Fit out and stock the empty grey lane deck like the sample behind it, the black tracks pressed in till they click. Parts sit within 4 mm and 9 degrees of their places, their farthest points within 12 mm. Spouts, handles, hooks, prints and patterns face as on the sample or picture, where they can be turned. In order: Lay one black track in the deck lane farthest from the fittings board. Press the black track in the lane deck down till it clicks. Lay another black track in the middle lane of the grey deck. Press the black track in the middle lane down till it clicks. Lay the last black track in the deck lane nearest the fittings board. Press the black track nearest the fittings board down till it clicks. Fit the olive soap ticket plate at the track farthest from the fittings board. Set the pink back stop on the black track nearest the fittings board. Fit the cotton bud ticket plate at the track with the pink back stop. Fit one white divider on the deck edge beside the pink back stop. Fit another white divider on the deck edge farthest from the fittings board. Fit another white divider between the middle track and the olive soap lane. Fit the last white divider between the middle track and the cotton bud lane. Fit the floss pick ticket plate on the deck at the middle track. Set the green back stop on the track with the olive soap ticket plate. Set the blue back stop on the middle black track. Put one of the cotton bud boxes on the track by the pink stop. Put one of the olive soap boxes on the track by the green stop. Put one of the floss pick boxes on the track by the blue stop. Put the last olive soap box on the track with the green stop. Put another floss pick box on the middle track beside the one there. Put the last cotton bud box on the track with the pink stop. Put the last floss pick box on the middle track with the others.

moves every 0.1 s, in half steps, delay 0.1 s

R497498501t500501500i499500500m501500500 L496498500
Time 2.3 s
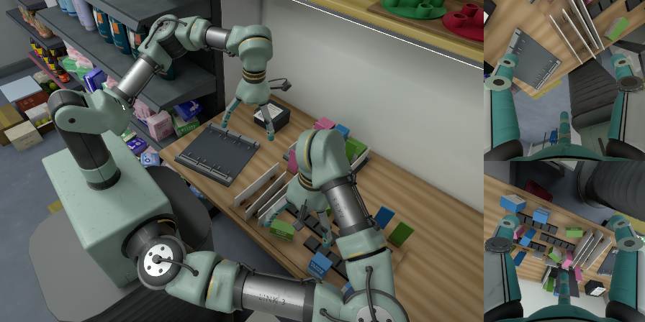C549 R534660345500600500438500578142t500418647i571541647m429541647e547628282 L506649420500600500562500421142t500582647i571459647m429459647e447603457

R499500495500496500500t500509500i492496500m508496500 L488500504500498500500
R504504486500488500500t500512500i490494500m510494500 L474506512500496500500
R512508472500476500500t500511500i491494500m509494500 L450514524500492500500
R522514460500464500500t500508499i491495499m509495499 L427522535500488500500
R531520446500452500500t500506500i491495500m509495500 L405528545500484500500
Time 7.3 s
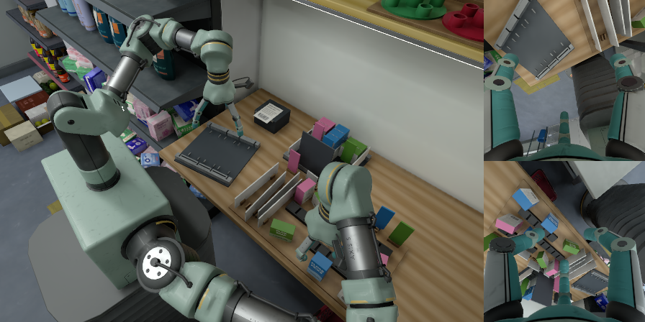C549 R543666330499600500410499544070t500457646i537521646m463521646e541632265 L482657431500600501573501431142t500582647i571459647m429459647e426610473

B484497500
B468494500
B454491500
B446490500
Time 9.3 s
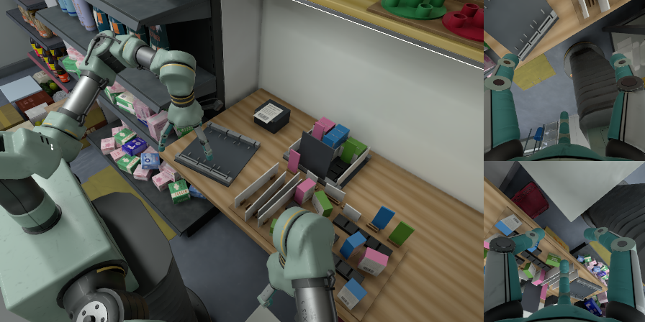C549 R521666306499600500410500544070t500457646i537521646m463521646e519632240 L461658407500600500573500431142t500582647i571459647m429459647e405610448

R503498488500496500500 L481502505500496500500
R513502475500490500500 L467508515500492500500
R525506455500484500500 L445518529500486500500
R535508439500476500500 L423524538500482500500
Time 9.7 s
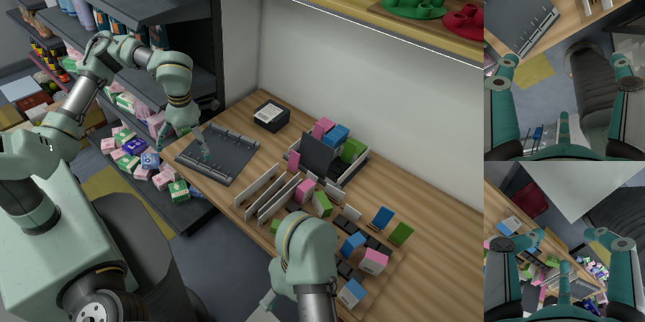C549 R523667303499600500409499541070t500457646i537521646m463521646e518632239 L458658408500600501574501433142t500582647i571459647m429459647e403611449

R543510421501472498500 L403530548500478500500
R550512411501468498500 L388534553500474500500
R549512413499468497500 L380536558500472500500
R542510423498470499500 L377538559500470500500
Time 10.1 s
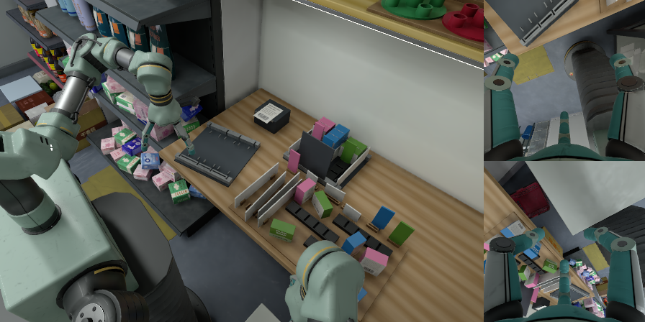C549 R530669291499600501403499526070t500457646i537521646m463521646e512635229 L442664416500600501582500443142t500582647i571459647m429459647e389616455

R533508443498478499500 L376540561500470500500
R522504460498484499500 L376540561500470500500
R512502477 L376540561500470500500
L377538559500470500500
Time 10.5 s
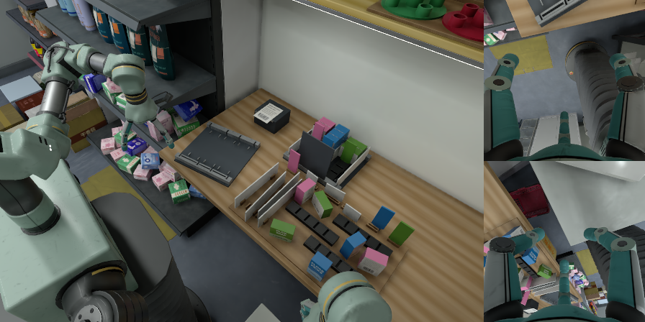C549 R536671281500600500401500514070t500457646i537521646m463521646e507639223 L422670426500600500591500458142t500582647i571459647m429459647e364624458

L377538559500470500500
L381538556500472500500
L393534552500476500500
L408530543499478502500
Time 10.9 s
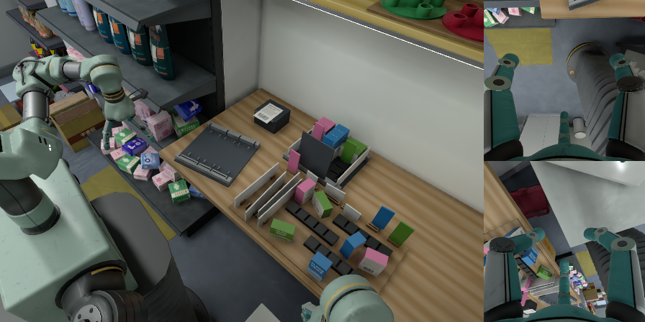C549 R536671280500600500401500513070t500457646i537521646m463521646e507639222 L403677436501600500597499474142t500582647i571459647m429459647e339634454

L431522533499484502500
L451514522502488501500
L473506514502494501500
hold
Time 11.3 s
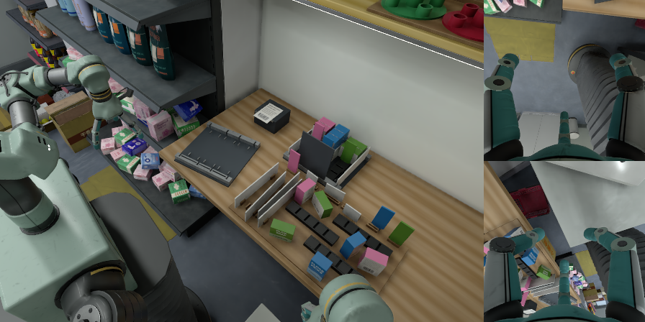C549 R536671280500600500401500513070t500457646i537521646m463521646e507639223 L391681442501600500599499484142t500582647i571459647m429459647e324641447

hold
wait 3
R497496498 L497498498
R497494498 L495496497
hold
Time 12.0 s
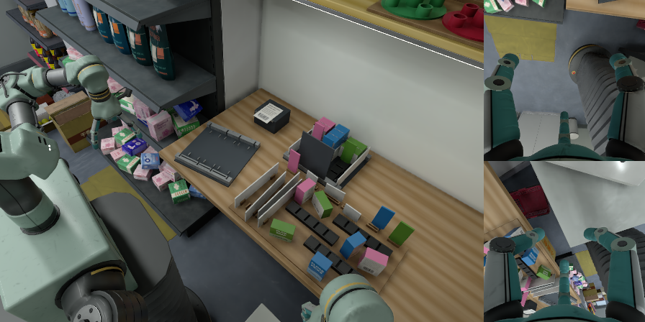C549 R536671280500600500401500513070t500457646i537521646m463521646e507639223 L390681442500600500599500484142t500582647i571459647m429459647e323642447

hold
hold
hold
B503500504
B511500516
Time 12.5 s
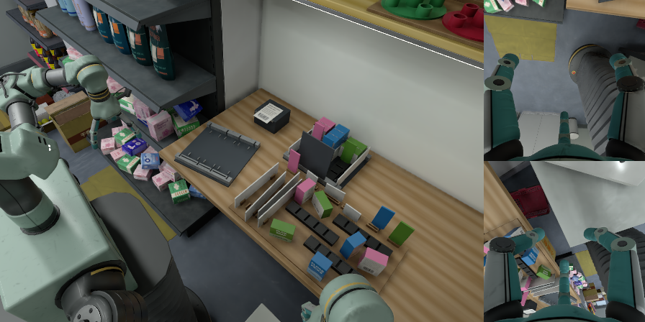C549 R536670280500600500401500513070t500457646i537521646m463521646e507639223 L390681442500600500599500484142t500582647i571459647m429459647e323642446

B523500533
B535501549
L507502507 B545502561
B551503569
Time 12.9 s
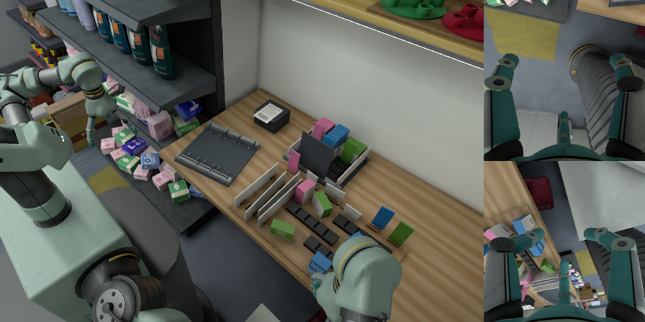C549 R547670300501600500400500503070t500457646i537521646m463521646e521639237 L385681446500600501600500494142t500582647i571459647m429459647e319642445

B552503572
B549503570
B543502562
B535502550
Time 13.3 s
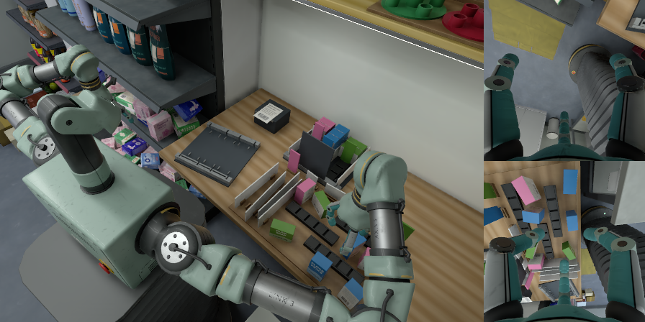C549 R564671346500600499402500483070t500457646i537521646m463521646e550639276 L377681457500600500599500514142t500582647i571459647m429459647e312642441

R492494491 B524501534
B511500516
hold
hold
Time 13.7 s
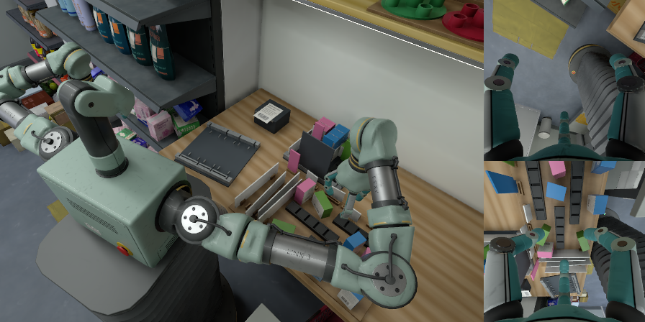C549 R567671365500600499403500475070t500457646i537521646m463521646e561639299 L371681460500600500597500522142t500582647i571459647m429459647e307642438

hold
hold
hold
hold
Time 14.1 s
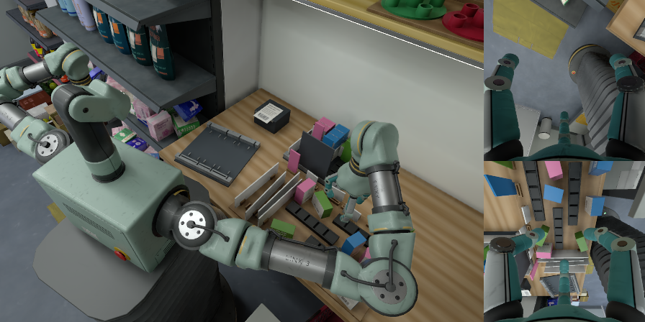C549 R567670363500600500403500475070t500457646i537521646m463521646e561639299 L371681458500600500598500522142t500582647i571459647m429459647e307642438

hold
hold
hold
hold
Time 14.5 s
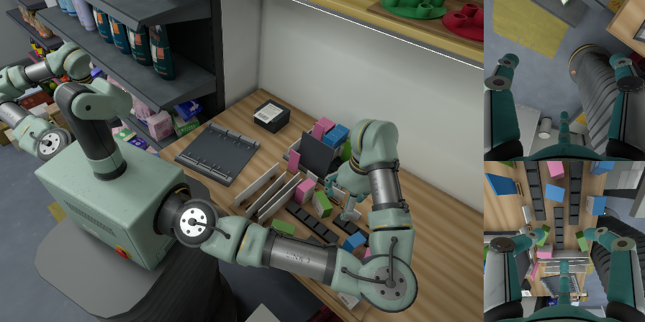C549 R567671364500600500403500475070t500457646i537521646m463521646e561639299 L372681459500600500598500522142t500582647i571459647m429459647e307642438

hold
hold
E494500
E474501
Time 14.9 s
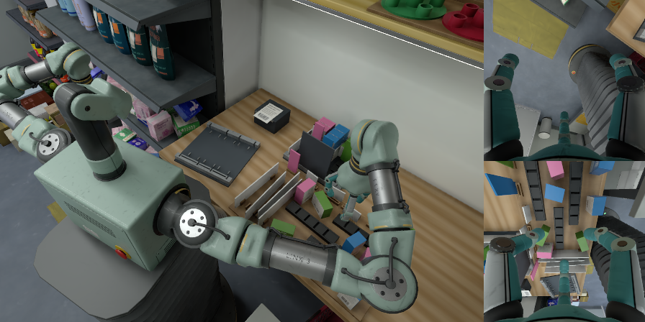C549 R567671364500600500403500475070t500457646i537521646m463521646e561639299 L372681459500600500598500522142t500582647i571459647m429459647e307642438

E451503
E438504
E448503
hold
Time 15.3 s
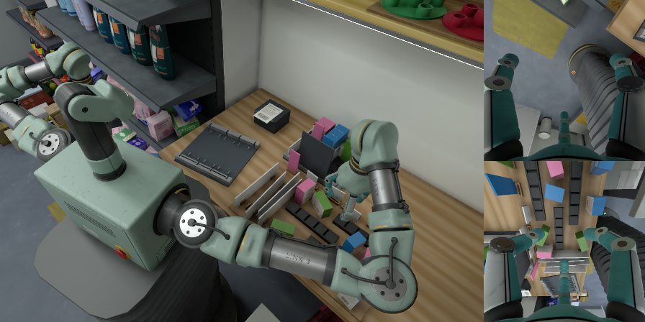C549 R567670363500600500403500475070t500457646i537521646m463521646e561639299 L372681459500600500598500522142t500582647i571459647m429459647e307642438

hold
hold
hold
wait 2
R509498489
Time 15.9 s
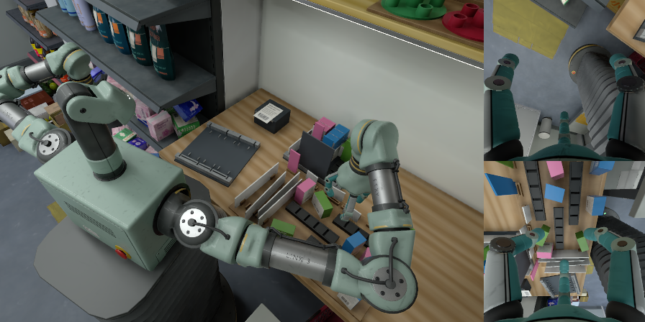C549 R567670363500600500403500475070t500457646i537521646m463521646e561639299 L372681459500600500598500522142t500582647i571459647m429459647e307642438

R521498481
R539498467
R555498457
R572498445
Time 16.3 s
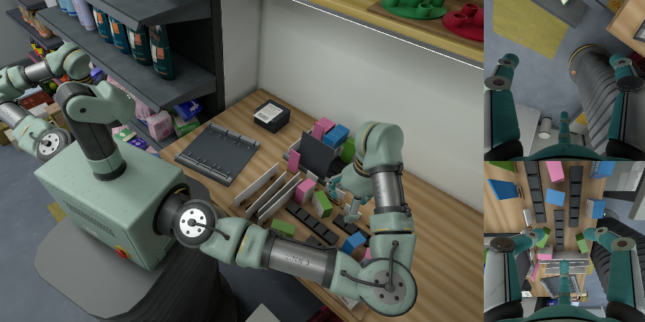C549 R570671361500600500403500475070t500457646i537521646m463521646e561640297 L372681459500600500598500522142t500582647i571459647m429459647e307642438

R585498435
R592500430
R590500431
R580500438
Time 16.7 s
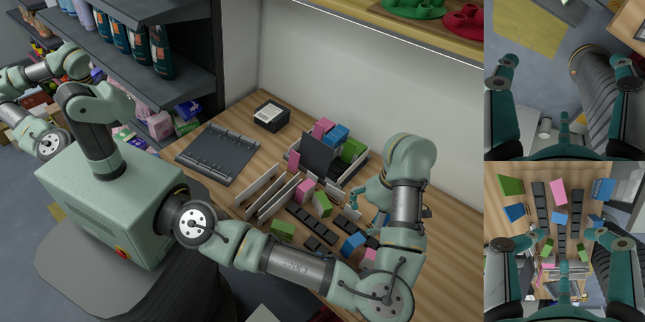C549 R583671352500600500403500475070t500457646i537521646m463521646e559642293 L372681459500600500598500522142t500582647i571459647m429459647e307642438

R567498448
R550498460
R534498471
R518496484
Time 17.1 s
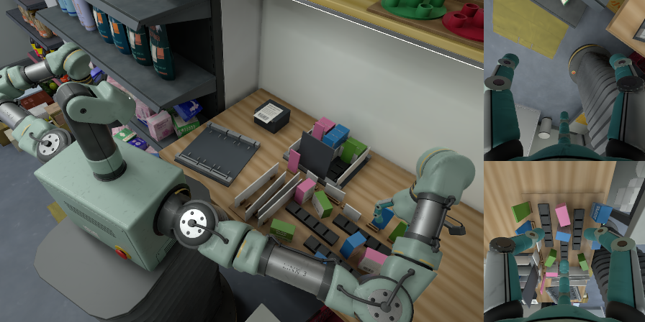C549 R596671343500600500403500475070t500457646i537521646m463521646e558643292 L372681459500600500598500522142t500582647i571459647m429459647e307642438

hold
R500496497
hold
hold
hold
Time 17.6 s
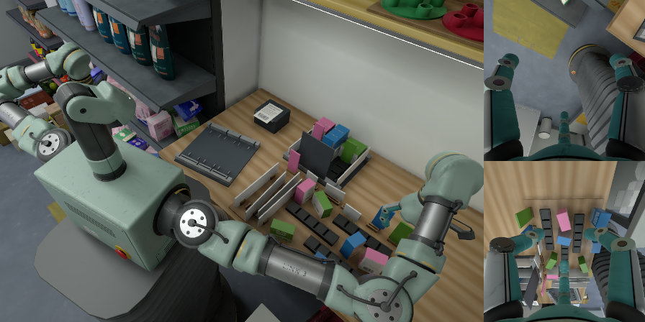C549 R598671341500600500403500475070t500457646i537521646m463521646e558643292 L372681459500600500598500522142t500582647i571459647m429459647e307642438

R498496499
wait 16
Re502498501
Re502498501
Re502498501
Re502500501
Re502500501
Re502500501
Re502498501
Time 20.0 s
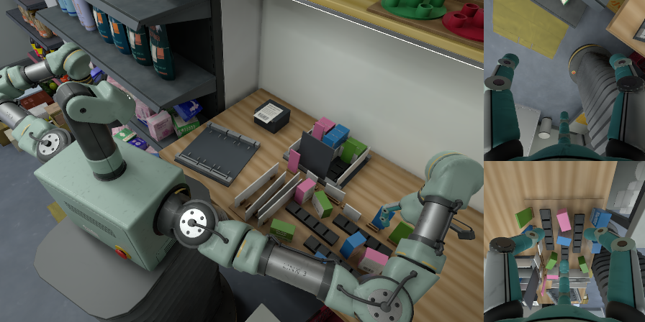C549 R599671341500600500403500475070t500457646i537521646m463521646e558643292 L372681459500600500598500522142t500582647i571459647m429459647e307642438

Re502498501
Re502500501
Re502500501
Re502500501
Re502498501
Re473392473
R497492498500498500500e502498504
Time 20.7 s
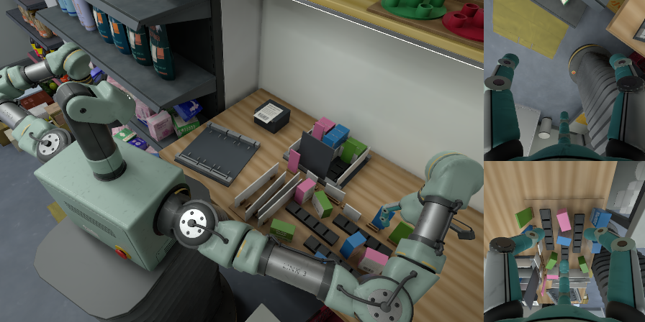C549 R599671341500600500403500475070t500457646i537521646m463521646e558643292 L372681459500600500598500522142t500582647i571459647m429459647e307642438

R494480501502492501500e504496508
R491472505502482501500e504496508
R484480513500464500500e505494509
R478498521498444499500e503498505
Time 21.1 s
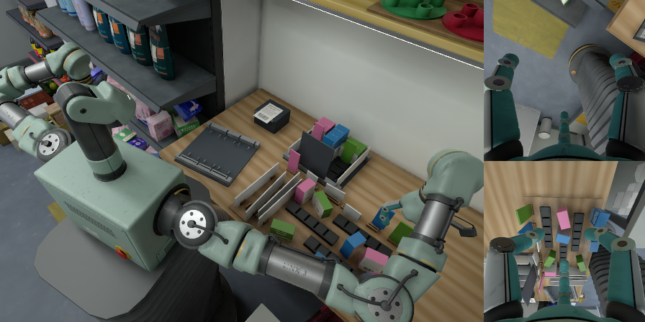C549 R598669341499600501405499469070t500457646i537521646m463521646e559642292 L372681459500600500598500522142t500582647i571459647m429459647e307642438

R473518527500426497500e502504501
R467530532500414500500e500506500
R465536534500408500500e498506499
R464536535500406500500e482424481
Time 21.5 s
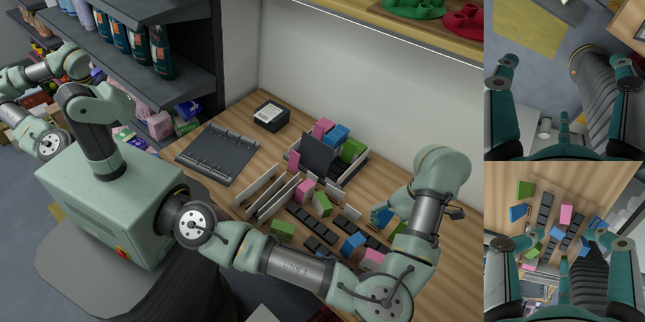C549 R594672346500600500426500433070t500457646i537521646m463521646e559642293 L372681459500600500598500522142t500582647i571459647m429459647e307642438

R464538535500406500500e472370480 Le502498501
R462540539502400501500e474374482
R455556546500380500500e479386491
R448542569502354497500e490378513
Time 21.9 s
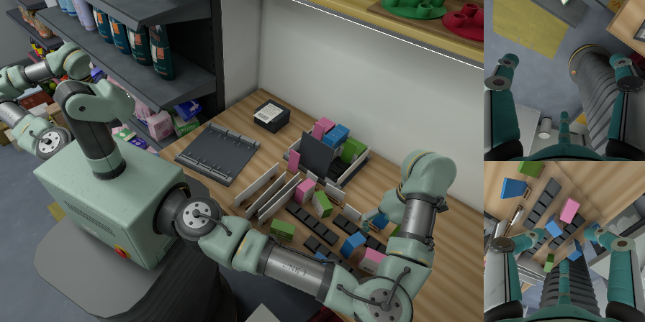C549 R591678346498600500446499416070t500457646i537521646m463521646e558643290 L371681459500600500598500522142t500582647i571459647m429459647e307642438

R439536592501328496500e499374530
R430540613502308494500
R421548629501292496500
R414556641502282497500
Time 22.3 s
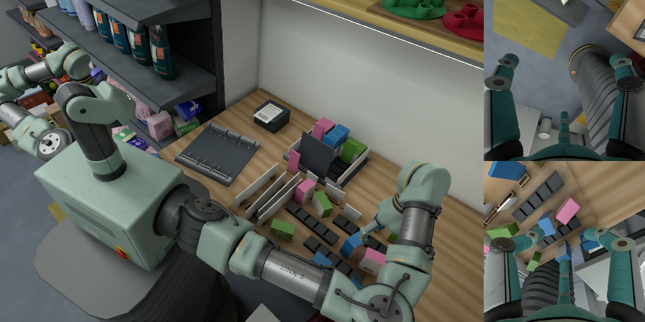C549 R589682345499600500470499405070t500457646i537521646m463521646e555639286 L372681459500600500598500522142t500582647i571459647m429459647e307642438

R407566646503276500500
R403576645502274504500
R401582638501280506500
R403584625501292508500
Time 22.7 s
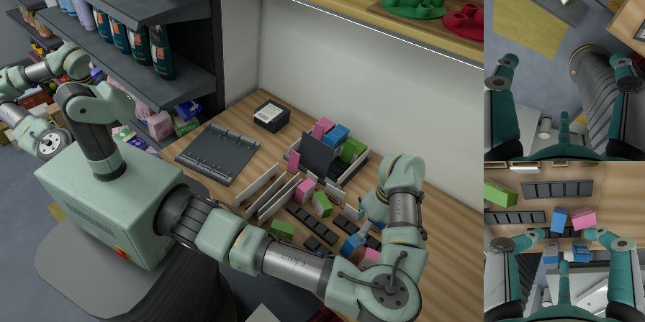C549 R584686354503600498533498406070t500457646i537521646m463521646e556630289 L372681459500600500598500522142t500582647i571459647m429459647e307642439

R410582607501308508500e529462589
R422574586502334507500e525476578
R440558560502366504500e518486561
R459542539503396502500
